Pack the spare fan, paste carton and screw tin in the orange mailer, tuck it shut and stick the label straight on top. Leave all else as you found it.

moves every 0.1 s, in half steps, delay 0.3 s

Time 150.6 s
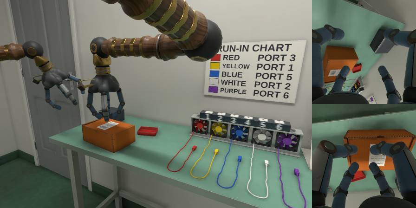C515 R446563452500600505483495598046t500466679i532500678m500532678r468500678e531490388 L387556499534588534439493579120t500570679i569500679m500431679r431500679e270502428

R564462415499500504500t500483500i519500500m500518500r482500500e564492408
R564462415501502504500t500486500i515500500m500515500r485500500e560490403
R564462417502502506500e554488397
R560464422e548490399
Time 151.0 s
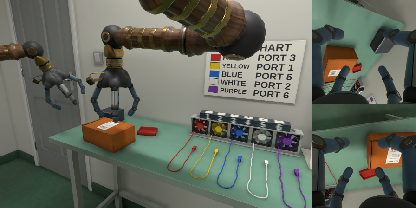C515 R460555435495600509484491598091t500444679i555500679m500555679r445500679e548489369 L387556499534588534439493579120t500570679i569500679m500431679r431500679e270502428

R538478449499500503500e527490438
hold
hold
R500500500
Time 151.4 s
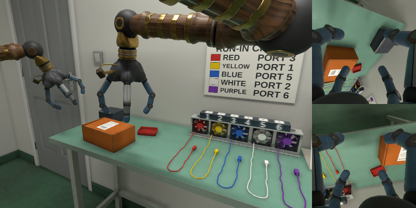C515 R474546416492599511485488598119t500430679i569500679m500569679r431500679e560487346 L387556498534588534439493579120t500570679i569500679m500431679r431500679e270502428

hold
R501498496
R501498496
R501498496 L501496496
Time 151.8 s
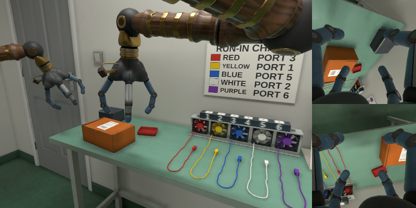C515 R475546416491599510485489598119t500430679i569500679m500569679r430500679e562486344 L387556499534588534439493579120t500570679i569500679m500431679r431500679e270502428

L501498496
hold
hold
hold
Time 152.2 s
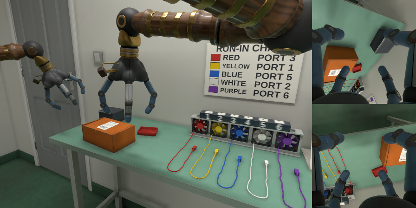C515 R475546415492599510485489598119t500430679i569500679m500569679r430500679e562486344 L387556498534588534439493579120t500570679i569500679m500431679r431500679e270502428

hold
hold
hold
hold
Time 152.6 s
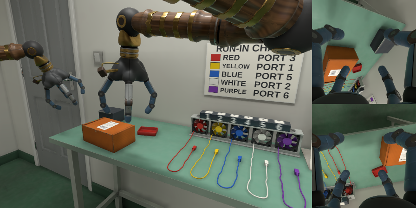C515 R475546415492599510485489598119t500430679i569500679m500569679r430500679e562486344 L387556498534588534439493579120t500570679i569500679m500431679r431500679e270502428

hold
hold
hold
hold
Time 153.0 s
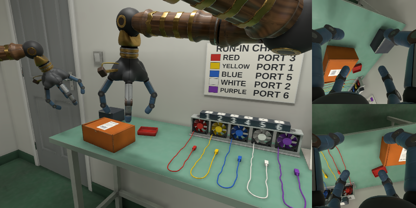C515 R475546415492599510485489598119t500430679i569500679m500569679r430500679e562486344 L387556498534588534439493579120t500570679i569500679m500431679r431500679e270502428

done
